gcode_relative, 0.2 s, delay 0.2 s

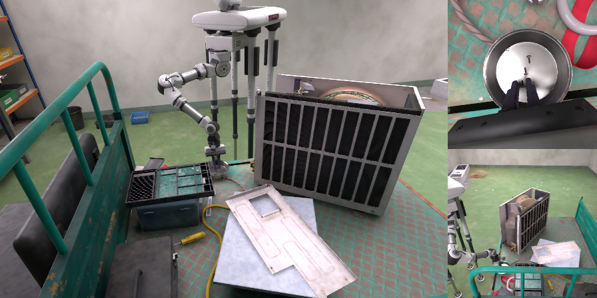R 604 222 30, 19 21 -96, 75 -67 0, 16. Camera 1556 983 891, -68 -51 -52, -58 82 -4

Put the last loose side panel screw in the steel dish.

G91 G1 X0.0 Y-0.1 Z10.9 A0.0 B0.0 C0.0 S23.3
